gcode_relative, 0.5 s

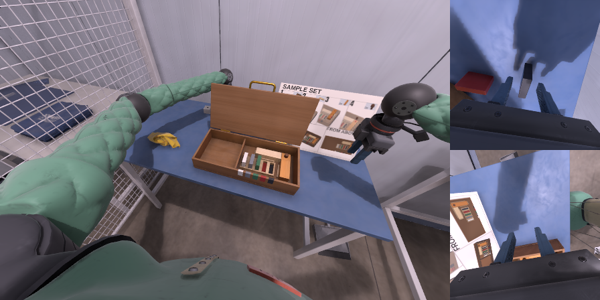R 566 -364 179, 0 0 -100, -99 11 0, 40. L 941 127 41, -20 -28 -94, 81 -58 0, 50. Base. Head 12 48. Camera 142 13 588, 65 14 -74, 20 -98 0

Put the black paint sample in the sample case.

T2 G91 G1 X-0.3 Y-0.1 Z-0.4 A-0.4 B0.0 C0.0 S9.9
